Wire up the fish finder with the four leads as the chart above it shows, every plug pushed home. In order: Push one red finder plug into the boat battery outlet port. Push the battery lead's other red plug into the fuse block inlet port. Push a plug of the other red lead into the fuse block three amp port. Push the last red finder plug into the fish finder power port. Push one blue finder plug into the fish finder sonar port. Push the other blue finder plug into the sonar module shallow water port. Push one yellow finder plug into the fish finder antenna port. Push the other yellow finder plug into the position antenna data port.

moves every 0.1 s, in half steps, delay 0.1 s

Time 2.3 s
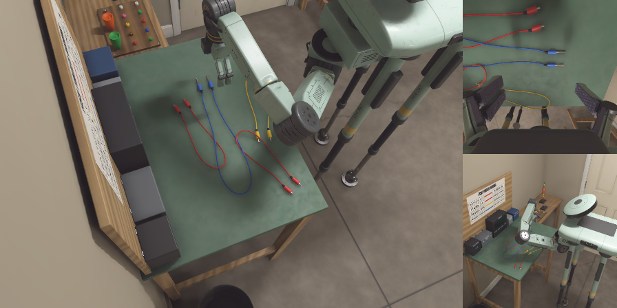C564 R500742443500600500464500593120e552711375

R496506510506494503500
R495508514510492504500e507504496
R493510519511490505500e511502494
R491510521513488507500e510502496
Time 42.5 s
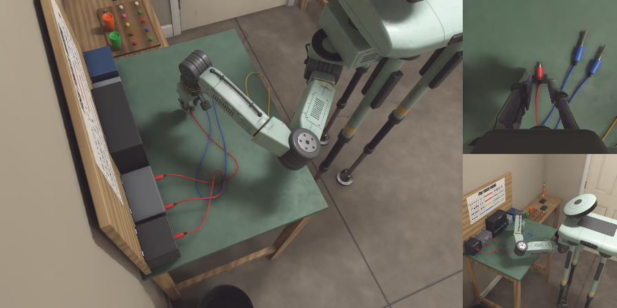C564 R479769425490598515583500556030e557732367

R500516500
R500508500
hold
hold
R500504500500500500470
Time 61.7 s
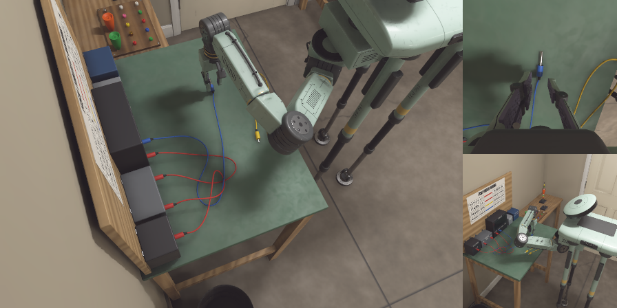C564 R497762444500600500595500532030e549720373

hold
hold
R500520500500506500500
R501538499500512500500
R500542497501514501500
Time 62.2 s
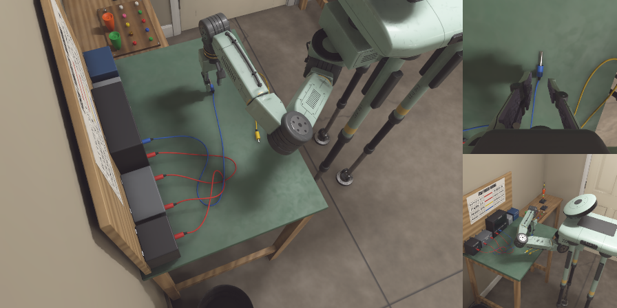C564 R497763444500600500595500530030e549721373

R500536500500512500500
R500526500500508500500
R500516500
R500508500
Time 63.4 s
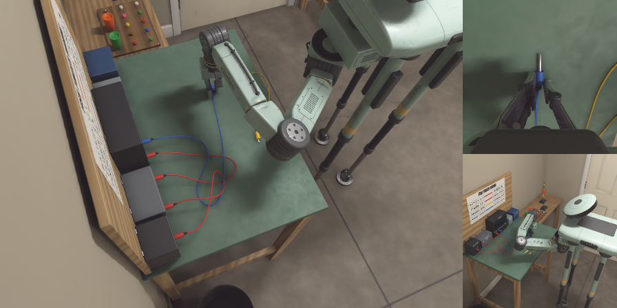C564 R497772444500600500598500522013e548727371

hold
hold
hold
hold
R496486502
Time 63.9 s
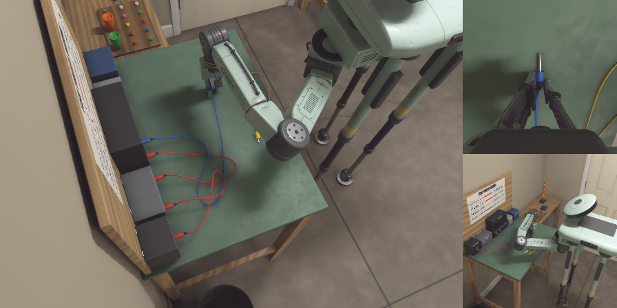C564 R497772444500600500598500522013e549727371

R492468503500498500500
R487452505500488500500
R480440506500474500500e492454517
R463436509500460500500
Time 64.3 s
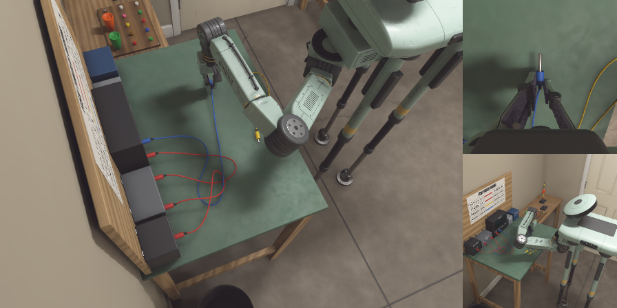C564 R495764445500600500596500528013e547724373

R445440517500450500500
R430460521500446500500
R417478523499442501500e454462548
R413492525500444503500e455468551
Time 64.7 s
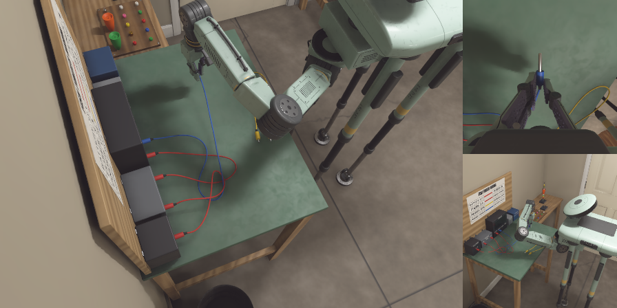C564 R482753449501600500579499562013e541713380

R410498525500444503500e450478552
R410502525500442503500e449486554
R413502525500444503500e448490558
R413502525500444503500e451494561
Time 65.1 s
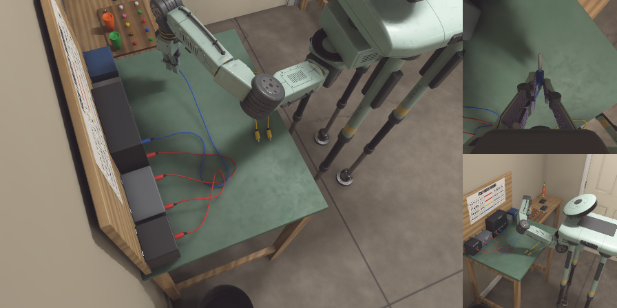C564 R463753454501600500545499589013e529707393

R411502523500444503500e451498563
R410508522500444503500e451504566
R416516519499444501500
R428528512499444501500
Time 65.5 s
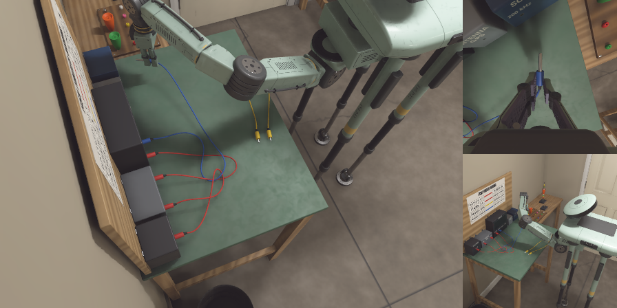C564 R444753460501600500504499600013e518707407

R448538503499446504500
R465538497500454503500
R477532495499468501500
R487520496499484501500e496504504
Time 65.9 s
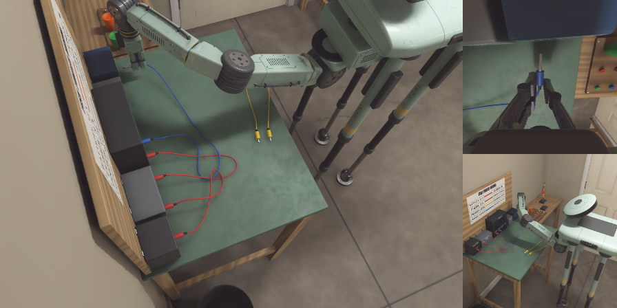C564 R433761460500600500467500594012e511712416

R494512497
R499506499
R499504499
hold
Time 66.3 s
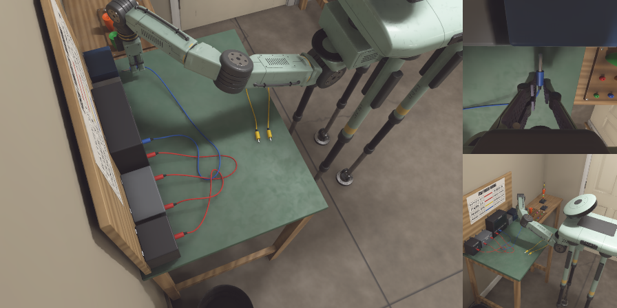C564 R432763460500600500463500593012e511713416

hold
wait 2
R494500497
R490500496
R487500496
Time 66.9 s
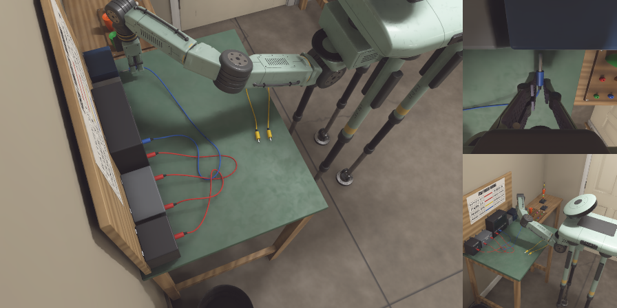C564 R431763459500600500463500593012e510713417

R487500496
R486500495
R484500493
R481500493
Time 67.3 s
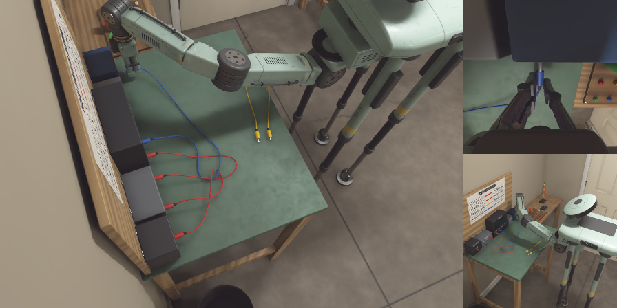C564 R428763458500600500463500593013e509714419

R481500493
R480500492
R480500492
R476500491
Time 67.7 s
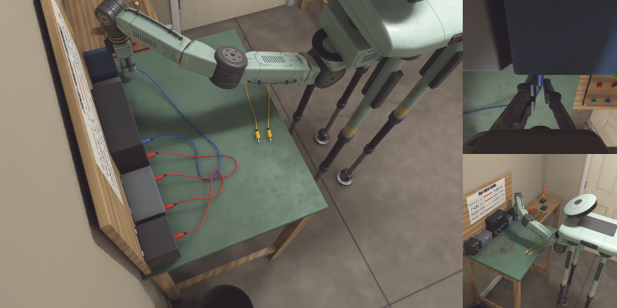C564 R425763457501600500463501593013e507716422

R471502489
R479502493
hold
R489500495
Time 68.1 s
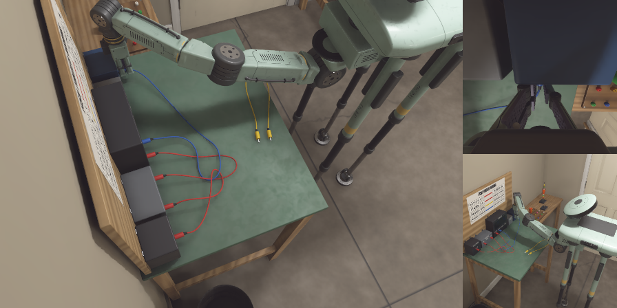C564 R423763456502600500463501593013e505717426

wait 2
R496500499500500503500
R501500501501500501500
R504500501
hold
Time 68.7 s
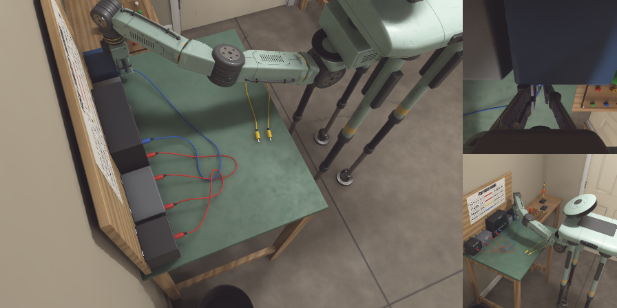C564 R423763456501600500463500593013e506717425

hold
R503500500500500500517
Re502492504
hold
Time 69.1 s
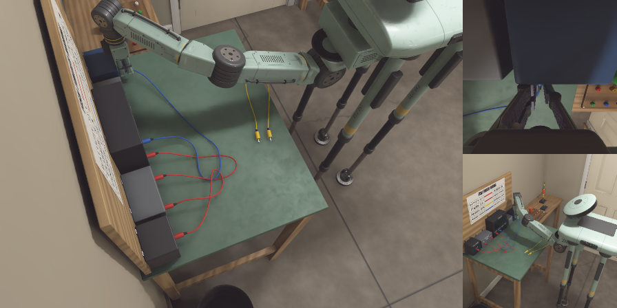C564 R423763456500600501463500593014e506717424

hold
hold
hold
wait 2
R503484503
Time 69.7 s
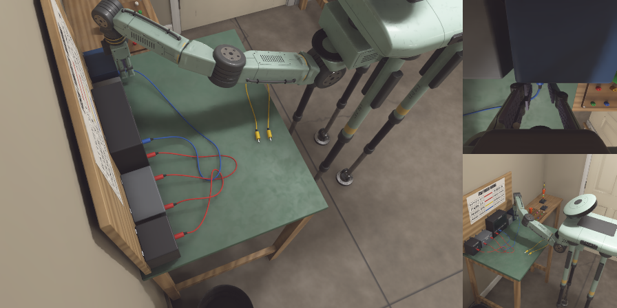C564 R423763456501600501463500593030e506716424

R507466504
R518446501500494500500e511468500
R530438495500488500500e522458485
R552444480499482501500e541454451
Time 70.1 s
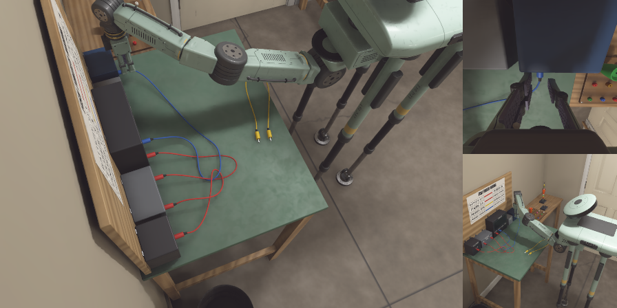C564 R425756457501600501461500592030e508713424

R576458470497476503500e555464417
R588478462499474501500e560480405
R592492458499472501500e563496402
R591500457499472501500e563506411
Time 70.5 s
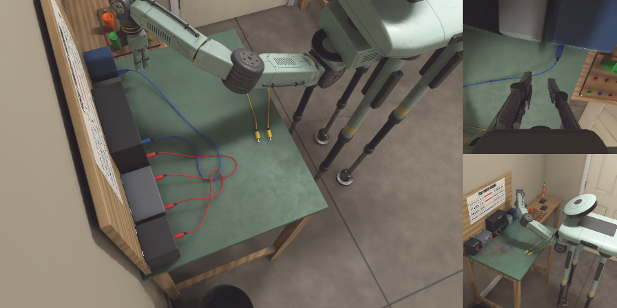C564 R440747451498600499446500584030e519705409

R592502455499474501500
R595502455497474500500e569504428
R595500455499472499500e566514433
R592502455500472500500
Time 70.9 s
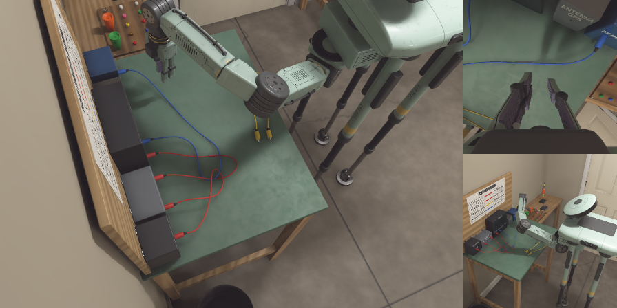C564 R460747441496600496431500572030e533705390

R592502455497472500500
R595500455497472500500
R595502455497472500500
R592502455499472499500e590492467
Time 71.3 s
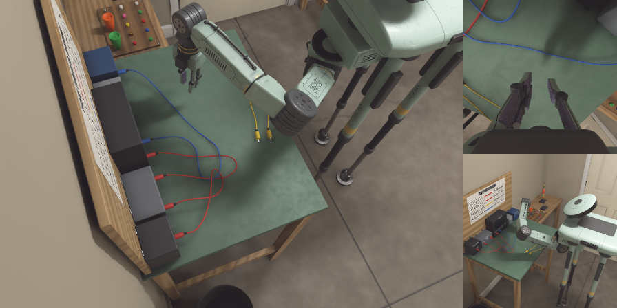C564 R481747431495600494417499556030e551705378

R591502457497474497500
R595500455496472499500
R595502455497472500500
R595502455497472500500
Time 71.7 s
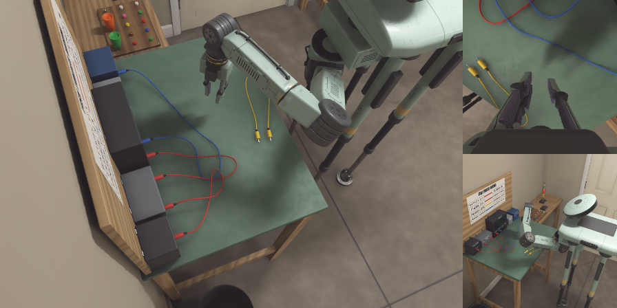C564 R501747422495599490407499538030e572704371

R591504457496474499500
R591514457497474497500e602514498
R587528458497472497500
R569540469497472500500
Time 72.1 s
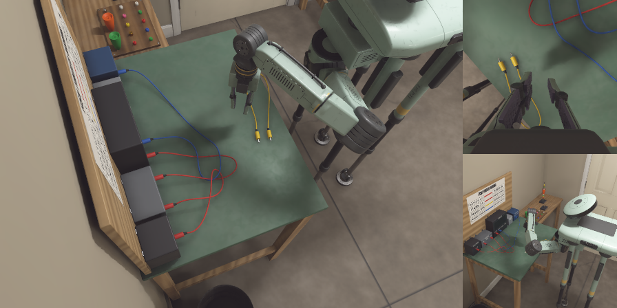C564 R521749412497599487402500518030e595707369

R550546476496472499500
R532542484496472499500
R520534491496474499500
R510522496499480499500
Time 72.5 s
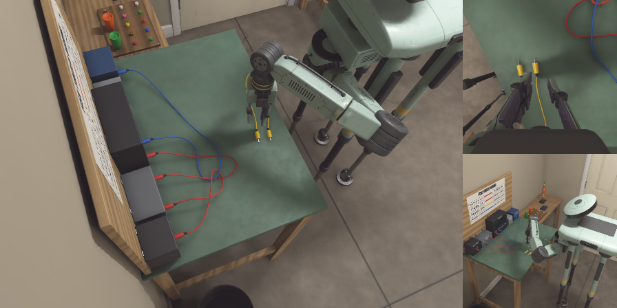C564 R533758406500599484400500497030e609711369

R506512497499484499500
hold
R500502500
hold
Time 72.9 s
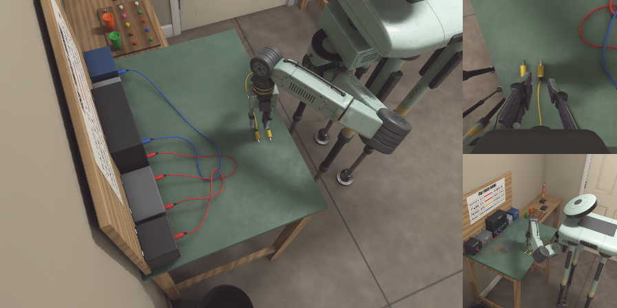C564 R534761406503598483401500485030e610710370

hold
hold
R500520500
R500538500
R499542501500502500500
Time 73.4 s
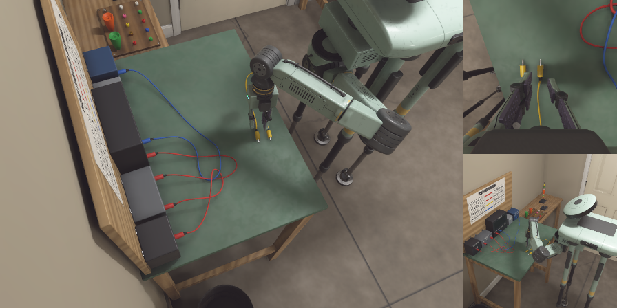C564 R534763406503598483401500485030e610711370

R500534500
R500526500
R500516500
R500508500
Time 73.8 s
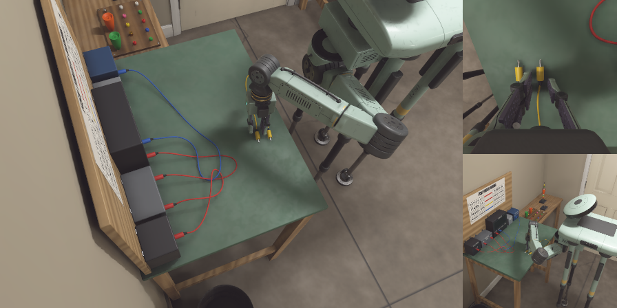C564 R534771406503598483401500486030e609714368

hold
R500504500500500500470
hold
hold
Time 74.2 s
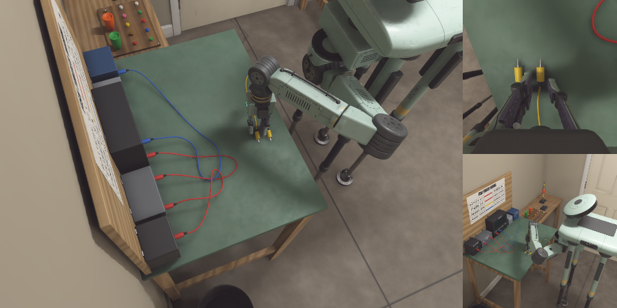C564 R534772406503598483401501486027e609714368

hold
hold
hold
hold
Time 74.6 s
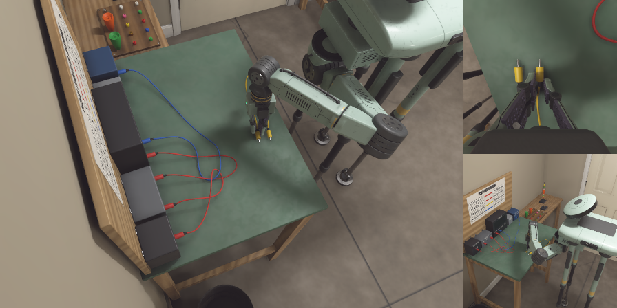C564 R534772406503598483401501486013e609714368

hold
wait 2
R494486500
R490466502499502501500e496482504
R486446503500516500500e492478506
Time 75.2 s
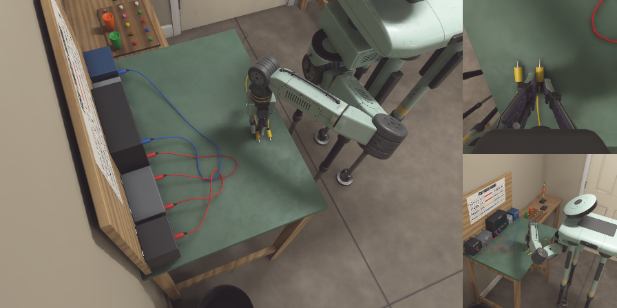C564 R534771406503598483401500486013e608714368

R477432503500528500500
R459428505500534500500
R435432510500536500500
R414454512500536500500
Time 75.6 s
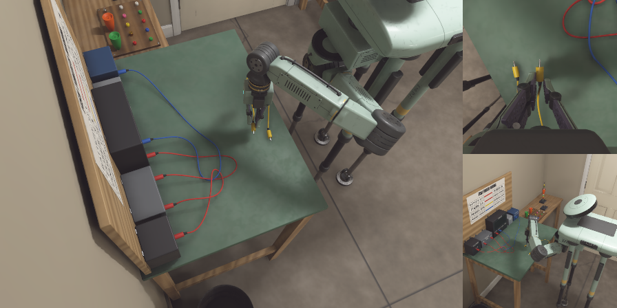C564 R528757407499598482400500503013e604709369

R400478515500536500500
R397494515500534500500
R394500515499536501500e405498507
R396502517500536503500e413502511
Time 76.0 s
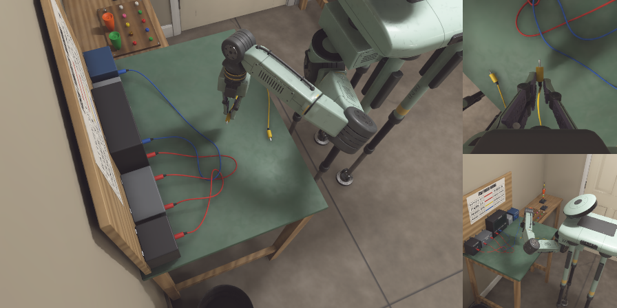C564 R508750410496599484404501530013e583707369

R396500517500534503500e414506512
R394500515500536503500e413510516
R394500515500536503500e414512520
R396502517500536503500e419514525
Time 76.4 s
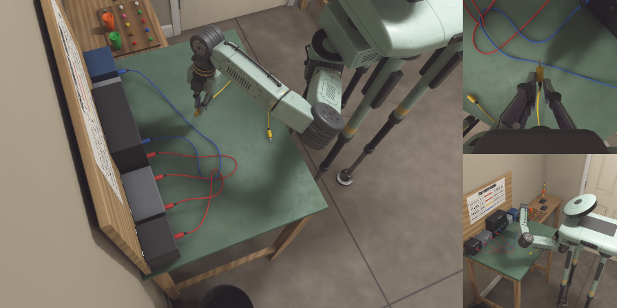C564 R485750414492599486416501554013e563708372

R396502517497536503500e420514529
R394508512497536503500e423518532
R398516511500534503500e429522531
R417532506500534503500e445528523
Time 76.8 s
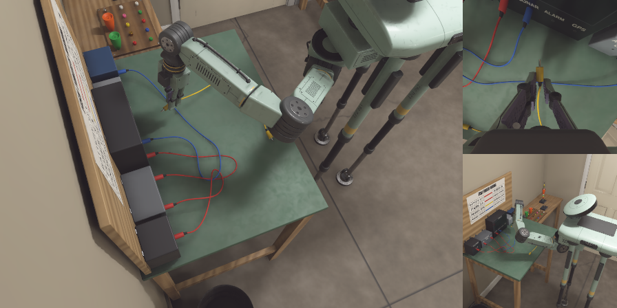C564 R463751417488599488433501574013e545711378

R439542500500536503500e465532511
R460540495500536503500
R476536494500534503500
R489524495499520501500
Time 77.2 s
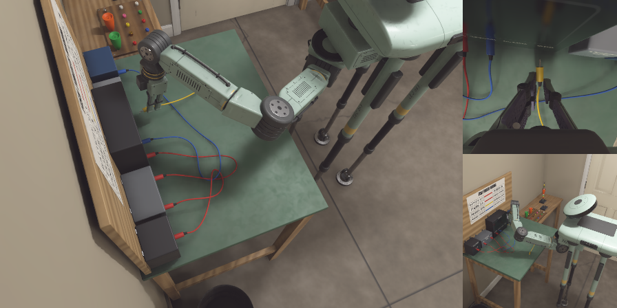C564 R448759418485599492455500589013e536718382

R494514497
R497506500
hold
hold
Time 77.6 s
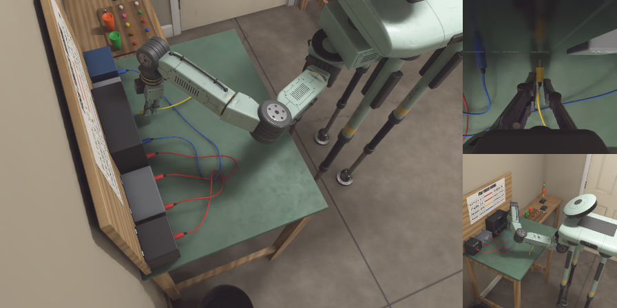C564 R447762417483598493463500593013e536720381

hold
hold
R494502497
R489502495
R489500495
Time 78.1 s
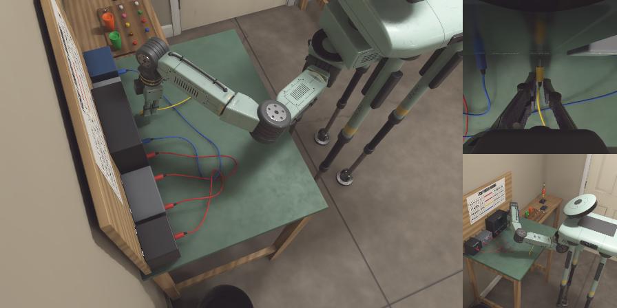C564 R446762417483598493463500593013e535720381

R489500495
R487500496
R487500496
R487500493
